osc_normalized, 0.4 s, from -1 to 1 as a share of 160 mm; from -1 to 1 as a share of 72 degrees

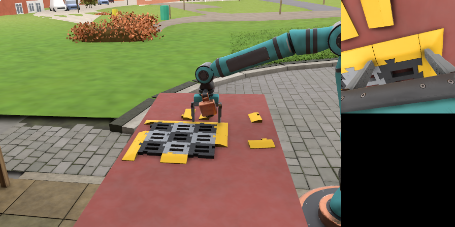R 711 -80 832, 0 0 -100, -99 -11 0, 110. Base. Camera 468 1278 1407, 27 -89 -37, -96 -28 -4

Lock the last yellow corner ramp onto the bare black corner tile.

[0.171, -0.239, 0.156, 0.000, 0.000, 0.000, -0.47, 0.000, 0.000, 0.000]
